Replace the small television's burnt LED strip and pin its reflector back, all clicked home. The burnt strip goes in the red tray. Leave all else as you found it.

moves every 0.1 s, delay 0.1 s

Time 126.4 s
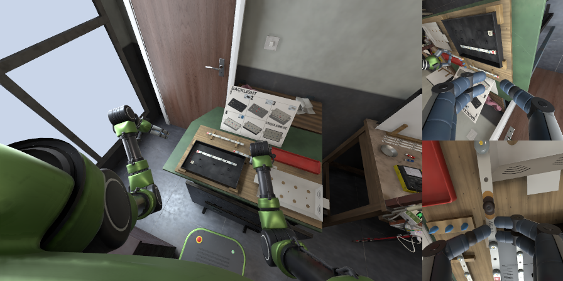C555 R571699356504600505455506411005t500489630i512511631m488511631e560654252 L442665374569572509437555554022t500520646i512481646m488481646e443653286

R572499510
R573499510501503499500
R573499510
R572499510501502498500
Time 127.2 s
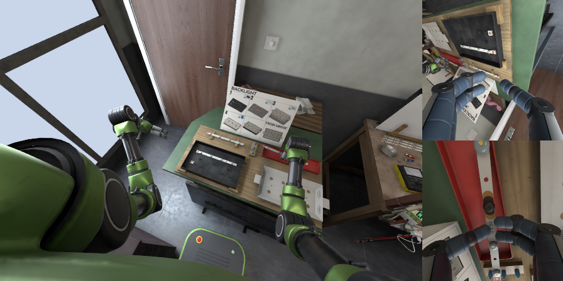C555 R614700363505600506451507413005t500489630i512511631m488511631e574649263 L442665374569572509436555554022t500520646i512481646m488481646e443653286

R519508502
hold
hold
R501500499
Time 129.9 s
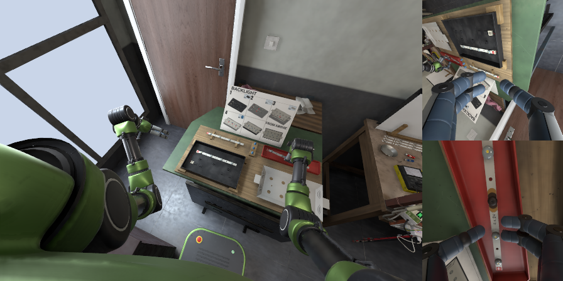C555 R618704365506600506451508413022t500481630i512520631m488518631e575647265 L442665374569572509436555554022t500520646i512481646m488481646e443653286

R452477517
R441479521500498500500
R436480524501498500500
R434480524501497500500
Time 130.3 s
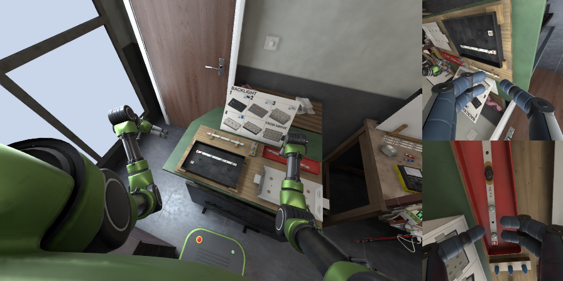C555 R604697370506600506453508412021t500481630i512519631m488519631e570647268 L442665374569572509436555554022t500520646i512481646m488481646e443653286

R433480525501497501500
R433480524501497501500
R433481524
R434480524500497501500
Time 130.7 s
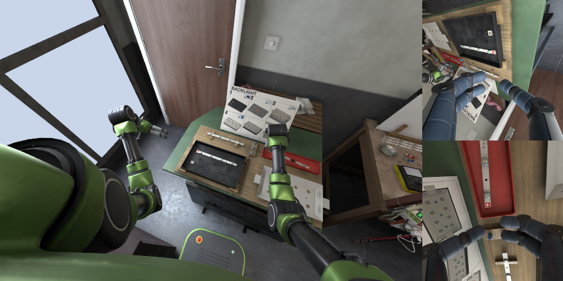C555 R583691378505600508455509411021t500481630i512519631m488519631e563644273 L442665374569572509436555554022t500520646i512481646m488481646e443653286

R433480524
R434480524501497501500
R434480524501497500500
R434480524
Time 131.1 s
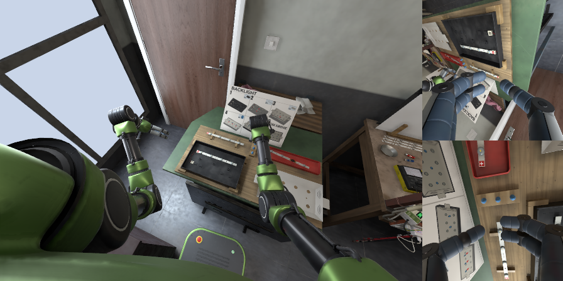C555 R559684388505600508458509410021t500481630i512519631m488519631e556639281 L442665374569572509436555554022t500520646i512481646m488481646e443653286

R433480524501497500500
R434480523
R437481522501497501500
R446483519
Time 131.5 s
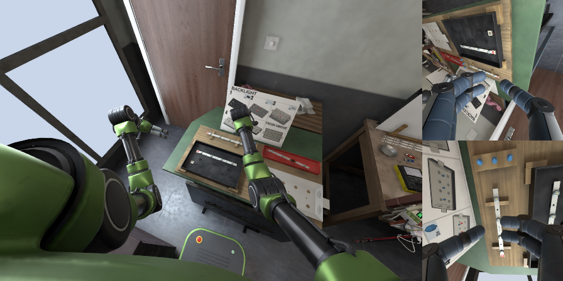C555 R538679396505600509461510409021t500481630i512519631m488519631e546630290 L443665373569572509436555554022t500520646i512481646m488481646e443653286

R458487514
R475491508
R488495503
hold
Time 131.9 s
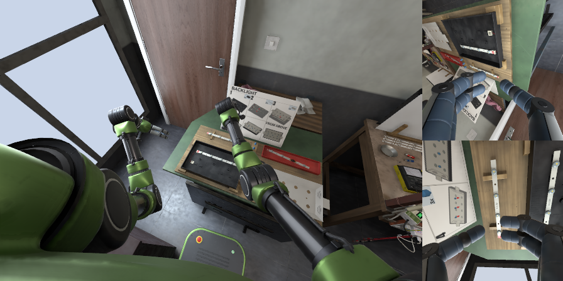C555 R528675400504600509462510408021t500481630i512519631m488519631e541624294 L443665373569572509437555554022t500520646i512481646m488481646e444653286

hold
hold
hold
hold
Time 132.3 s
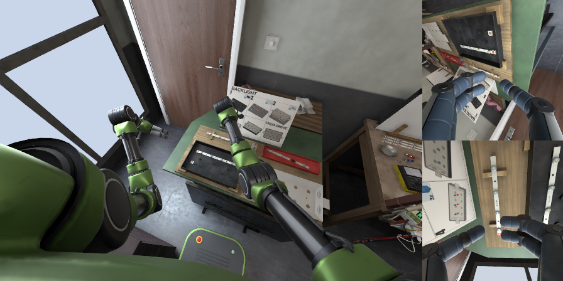C555 R527675400504600509462510408021t500481630i512519631m488519631e541624294 L443665373569572509437555554022t500520646i512481646m488481646e443653286

R501503498e500502502 L501503499e500504501
R501510498e500509502 L501510499e500511501
R501519498e500518502 L501519498e500519501
R501528499e500523502 L501527498e500525500
R501533499e500526502 L500533499e501528499
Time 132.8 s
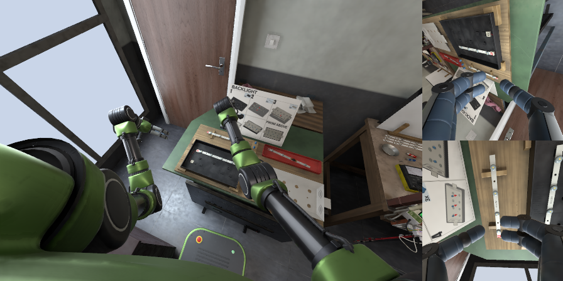C555 R527676400504600509462510408021t500481630i512519631m488519631e541624295 L443666373569572509436555554022t500520646i512481646m488481646e443653286

R501532499e500527502 L500532499e500529499
R500530499e500527501 L500531499e500529500
R500529498e500527501 L501529498e500529500
R500527498e500527501 L501527498e500528501
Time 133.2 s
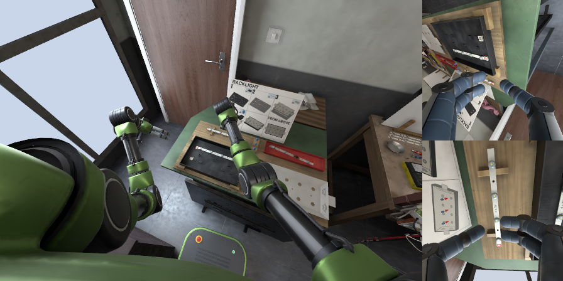C555 R527677400504600509462510408021t500481630i512519631m488519631e541624295 L443667373569572509437555554022t500520646i512481646m488481646e444653285

R501527498e500527501 L501527498e500528501
R501526499e500527502 L501526499e500528501
R501525499e500527502 L501524499e499528502
R501519499e500525502 L501519499e499526504
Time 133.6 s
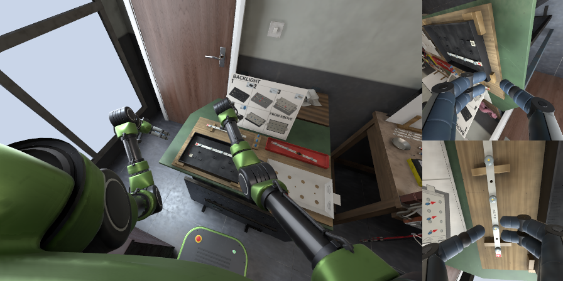C555 R527677400504600509462510408021t500481630i512519631m488519631e541624295 L443667373569572509436555554022t500520646i512481646m488481646e444653285

hold
hold
hold
hold
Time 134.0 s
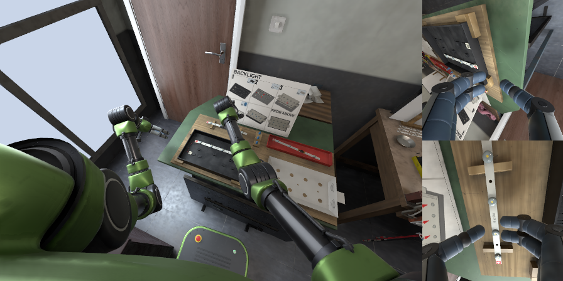C555 R527675400504600509462510408021t500481630i512519631m488519631e541624295 L443665373569572509436555554022t500520646i512481646m488481646e443653286

R500508498
R499515498500499500500
R499520499 L500500499
R499520499
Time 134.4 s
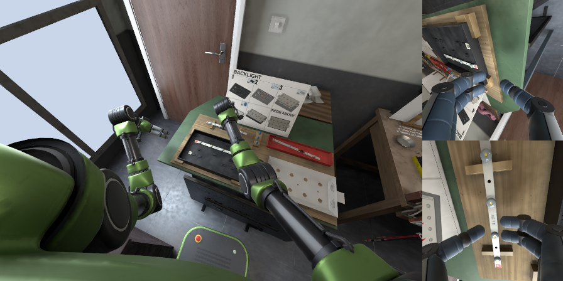C555 R527680400504600509462510408021t500481630i512519631m488519631e541623295 L443665373569572509437555554022t500520646i512481646m488481646e443653286

R499517498
R499513498t500505500i500495500m500495500
R500508498t500506500m500494500
Ri500495500
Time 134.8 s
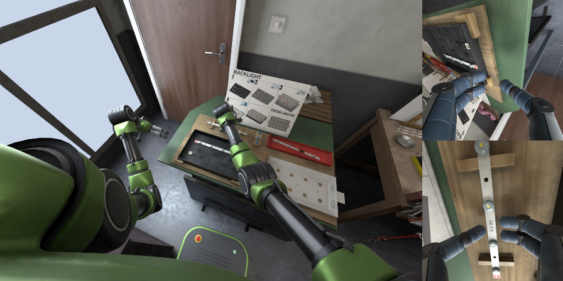C555 R526684400504600509463510408012t500485630i512515631m488514631e541623295 L443665373569572509437555554022t500520646i512481646m488481646e443653286

R501501499t500506499i500494499m500494499
Rt500506500i500495500m500494500
Rt500505500i500495500m500494500
Rt500505500i500500499m500500499
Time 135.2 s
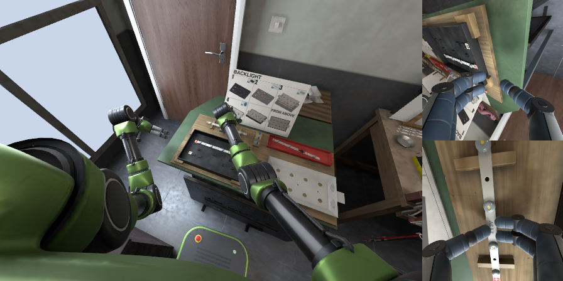C555 R526684400504599509463510408005t500489630i512511632m488511632e541623295 L443665373569572509437555554022t500520646i512481646m488481646e443653286

Rt500502498i500498498m500498498
Rt500503497m500497498
hold
Ri500497499 L501499499
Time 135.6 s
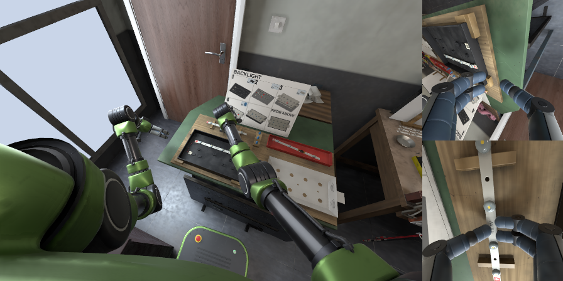C555 R527684400504600509463510408005t500489630i512511631m488511631e541623295 L443665374569572509437555554022t500520646i512481646m488481646e443653286

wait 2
R501496498
R501491498
R501482499
R500474497
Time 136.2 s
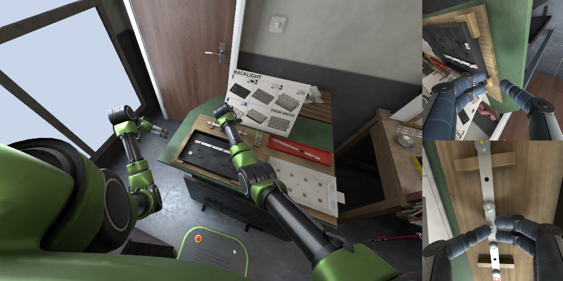C555 R527683400504600509462510408005t500489630i512511631m488511631e541623295 L443665373569572509437555554022t500520646i512481646m488481646e443653286

R495472486
R490475473
R484483459
R481491449
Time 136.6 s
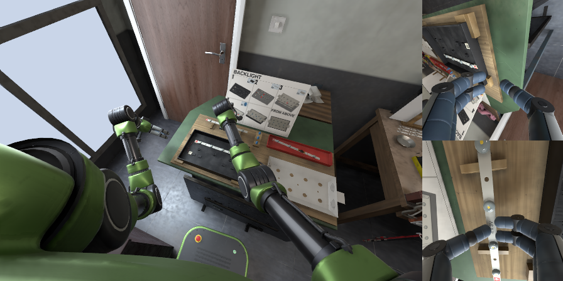C555 R525675395504599509463510408005t500489630i512511631m488511631e540629289 L443665373569572509437555554022t500520646i512481646m488481646e443653286

R479496444
R478499442
R477499441
R477500441
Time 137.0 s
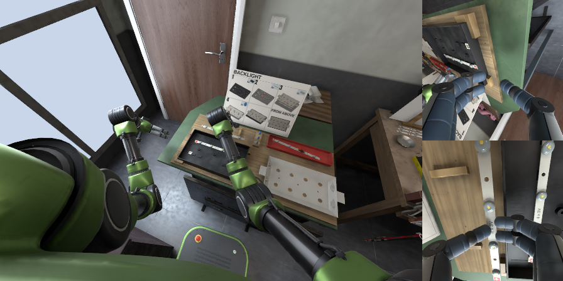C555 R518674379504599510463511408005t500489630i512511631m488511631e539640276 L443665374569572509437555554022t500520646i512481646m488481646e443653286

R477500441
R478500441
R478500441
R479501444
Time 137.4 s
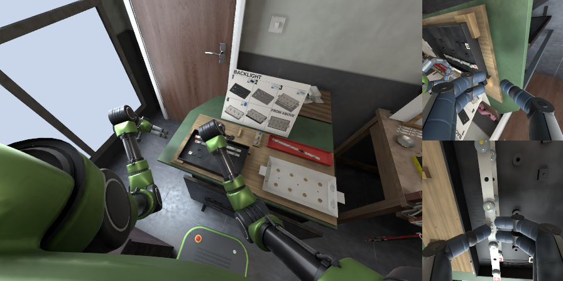C555 R510674358504599510463511408005t500489630i512511631m488511631e539647264 L443665374569572509437555554022t500520646i512481646m488481646e443653286

R482507454
R487514466
R493521480
R497523490
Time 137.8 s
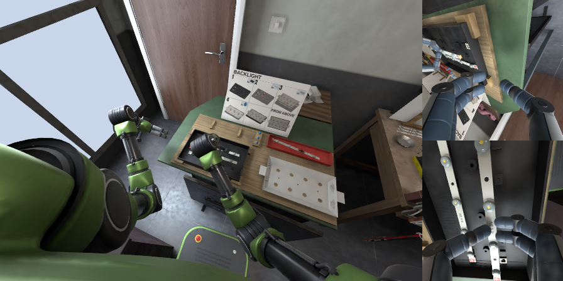C555 R505677346504599510463510408005t500489630i512511631m488511631e540651256 L443665374569572509437555554022t500520646i512481646m488481646e443653287

R499517496
hold
hold
hold
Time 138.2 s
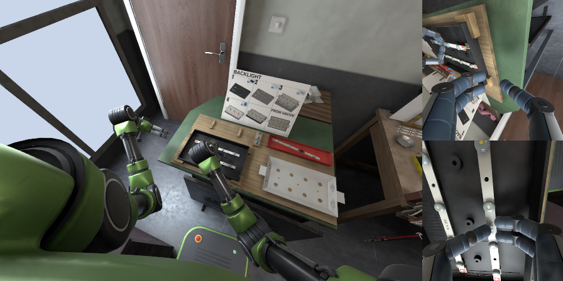C555 R504681345504600509463510408005t500489630i512511631m488511631e541651254 L443665374569572509437555554022t500520646i512481646m488481646e443653286

R501500499
hold
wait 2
R500502499
R500504499
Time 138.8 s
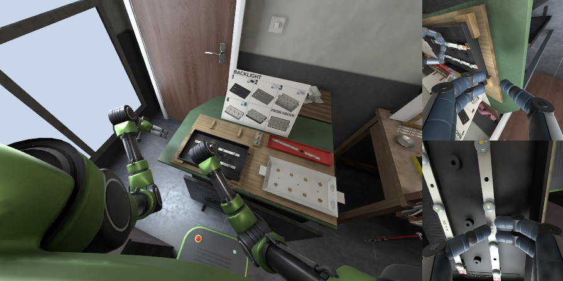C555 R504682345504600509462510408005t500489630i512511631m488511631e541651254 L443665374569572509437555554022t500520646i512481646m488481646e443653286

R500505499
R501504499
R501503500
hold
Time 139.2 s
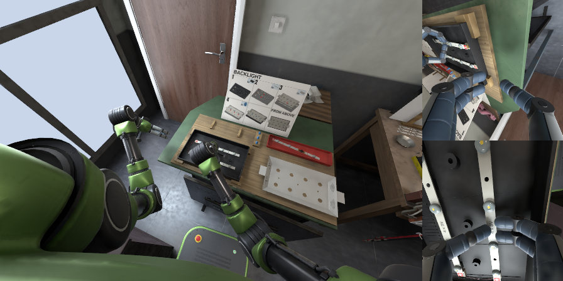C555 R504684346504600509463510408005t500489630i512511631m488511631e541651254 L443665374569572509437555554022t500520646i512481646m488481646e443653286

R501501500
R501500500
R501500499
hold
R500500498
R500501498
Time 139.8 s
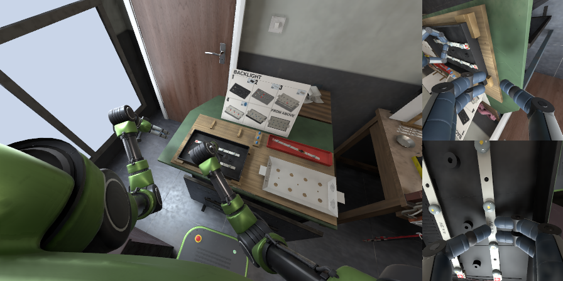C555 R504684346504600509463510408005t500489630i512511631m488511631e541651254 L443665374569572509437555554022t500520646i512481646m488481646e443653286

R501502499497500501500
R501503499495499503500
R501503499494499503500
R501502499
hold
